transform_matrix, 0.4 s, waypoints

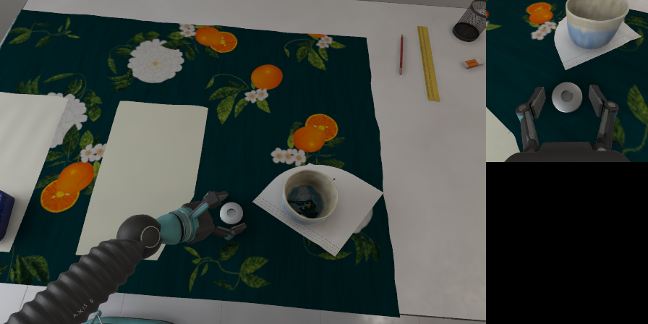R 507 -362 20, 44 -67 -60, -83 -56 0, 76. Camera 281 -385 736, 45 1 -89, 7 -100 3
matrix: 0.337 -0.830 0.444 0.507 -0.497 -0.557 -0.665 -0.362 0.800 0.003 -0.600 0.020; gripper: 0.076

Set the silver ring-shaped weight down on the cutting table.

matrix: 0.336 -0.830 0.444 0.507 -0.497 -0.557 -0.665 -0.362 0.800 0.003 -0.600 0.020; gripper: 0.036
